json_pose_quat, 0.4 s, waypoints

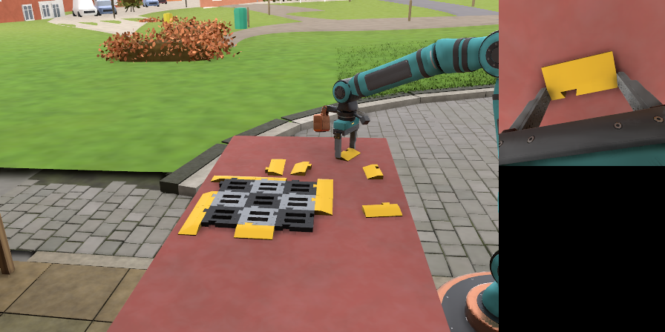R 599 -369 822, 0 0 -100, 40 92 0, 99. Base. Camera 468 1278 1407, 27 -89 -37, -96 -28 -4
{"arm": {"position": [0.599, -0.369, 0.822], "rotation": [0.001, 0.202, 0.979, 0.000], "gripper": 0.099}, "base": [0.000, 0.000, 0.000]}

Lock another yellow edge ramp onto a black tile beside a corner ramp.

{"arm": {"position": [0.606, -0.349, 0.861], "rotation": [0.000, 0.132, 0.991, 0.000], "gripper": 0.088}}
